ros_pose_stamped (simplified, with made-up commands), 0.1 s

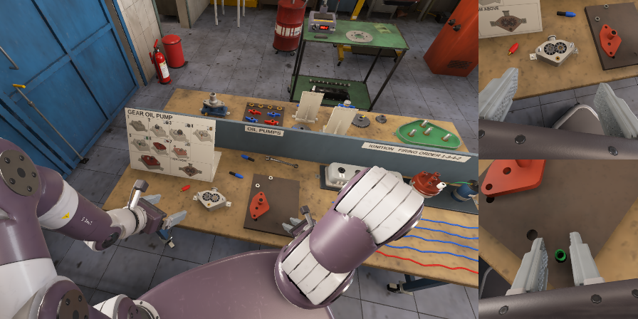R 270 -317 43, 63 18 -76, 29 -96 1, 30. L 358 94 284, 45 -51 -73, -75 -66 -1, 94. Base. Camera 12 -24 907, 58 -18 -79, -30 -95 0
right_pose: {position: {x: 0.2700, y: -0.3167, z: 0.0434}, orientation: {x: -0.927, y: -0.138, z: -0.345, w: 0.043}}
right_gripper: {position: 0.0300}
left_pose: {position: {x: 0.3575, y: 0.0938, z: 0.2836}, orientation: {x: 0.847, y: -0.386, z: 0.335, w: 0.147}}
left_gripper: {position: 0.0940}
base: {forward: 0.0000, left: 0.0000, turn_left: 0.000}

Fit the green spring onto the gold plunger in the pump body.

right_pose: {position: {x: 0.2695, y: -0.3170, z: 0.0436}, orientation: {x: -0.927, y: -0.142, z: -0.344, w: 0.045}}
right_gripper: {position: 0.0070}
left_pose: {position: {x: 0.3575, y: 0.0939, z: 0.2835}, orientation: {x: 0.847, y: -0.386, z: 0.335, w: 0.147}}
base: {forward: 0.0000, left: 0.0002, turn_left: 0.000}
